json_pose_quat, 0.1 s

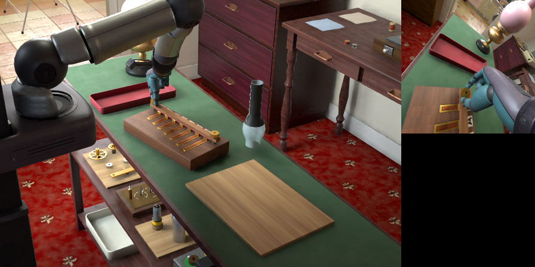R 511 292 83, 0 -2 -100, 30 95 -2, 14, tips 14 26 125, 15 65 125, 6 45 62, -10 42 56, -22 42 51. Base. Camera -311 -1161 940, 49 71 -51, 83 -56 2
{"arm": {"position": [0.511, 0.292, 0.083], "rotation": [0.000, -0.151, -0.988, 0.009], "gripper": 0.014, "thumb": [0.014, 0.026, 0.125], "index": [0.015, 0.065, 0.125], "middle": [0.006, 0.045, 0.062], "ring": [-0.010, 0.042, 0.056], "little": [-0.022, 0.042, 0.051]}, "base": [0.000, 0.000, 0.000]}

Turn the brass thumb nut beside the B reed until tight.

{"arm": {"position": [0.511, 0.290, 0.092], "rotation": [0.002, 0.042, -0.999, 0.006], "gripper": 0.019, "thumb": [0.015, 0.023, 0.125], "index": [0.015, 0.069, 0.125], "middle": [0.006, 0.045, 0.063], "ring": [-0.011, 0.042, 0.056], "little": [-0.021, 0.042, 0.051]}}
